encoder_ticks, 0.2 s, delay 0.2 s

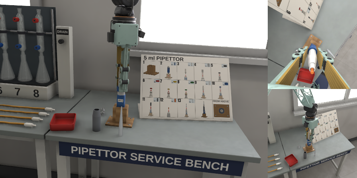R joints -36 47 99 0 35 -168, 685 469 168, 0 0 -100, 40 -92 0, 36. Torso joints 145. Base. Camera 834 -449 430, -10 95 -29, 99 12 5
1643,2577,3174,2048,2442,137,36,145,0,0,2048

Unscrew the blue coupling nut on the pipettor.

1643,2578,3172,2049,2442,137,48,145,0,0,2048
